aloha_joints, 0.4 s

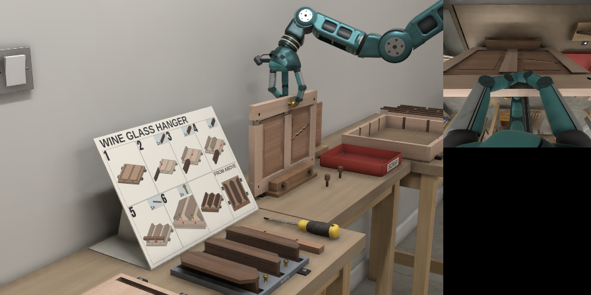R joints -79 45 67 28 -84 141, 130 566 244, -4 -4 -100, 54 -84 1, 9, tips 0 -5 149, 5 3 152, -24 14 152. Torso joints 811. Base. Camera -1587 497 574, 95 14 -26, 15 -99 -1
[-1.383, 0.789, 1.168, 0.492, -1.460, 2.469, 0.06, 0.000, -0.005, 0.149, 0.005, 0.003, 0.152, -0.024, 0.014, 0.152, 0.811, 0.000, 0.000, 0.000]

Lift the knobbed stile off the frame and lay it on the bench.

[-1.385, 0.793, 1.194, 0.491, -1.486, 2.488, 0.29, 0.000, 0.025, 0.123, -0.035, -0.020, 0.103, 0.021, -0.012, 0.113, 0.811, 0.000, 0.000, 0.000]
